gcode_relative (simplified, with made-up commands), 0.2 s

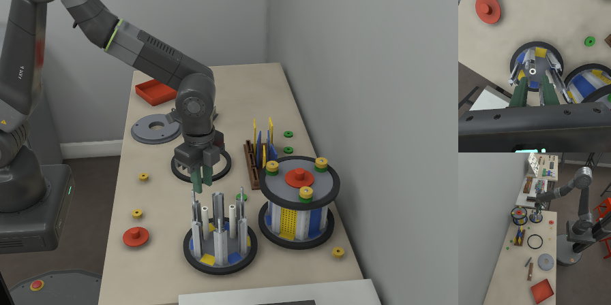R 535 -126 185, 1 0 -100, 71 71 1, 23. Base. Camera 545 -994 903, 5 81 -59, 100 -7 -2

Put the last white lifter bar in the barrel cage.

G91 G1 X-0.1 Y34.4 Z7.7 A0.0 B0.1 C-1.7 S29.7
